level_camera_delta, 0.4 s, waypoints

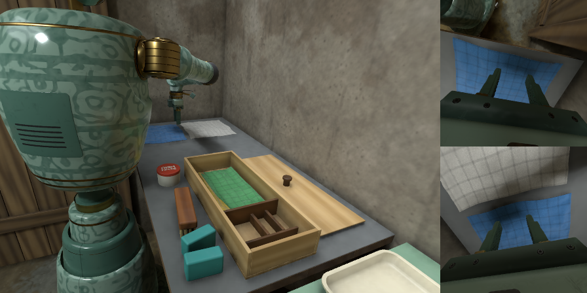R -213 399 1276, 0 100 -1, 36 -1 -93, 50. L -402 397 1209, 1 100 1, -37 0 93, 51. Base. Camera 1263, 1 39 92, 100 -3 0

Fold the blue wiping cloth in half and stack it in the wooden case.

R497550494501500500500 L500554494500499500500 B500500500
